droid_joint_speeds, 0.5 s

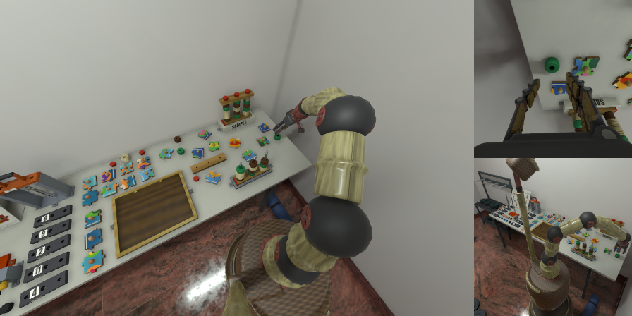R joints 24 13 46 69 28 37 -63, 704 -209 97, 39 14 -91, -32 95 1, 61. Torso joints 89. Base. Head -9 56. Camera 49 177 828, 55 -9 -83, -16 -99 0

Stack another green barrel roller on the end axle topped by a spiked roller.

[0.01, 0.02, 0.00, -0.02, 0.01, 0.01, -0.02, 0.54, 0.000, 0.000, 0.000, 0.000, 0.00, 0.00]
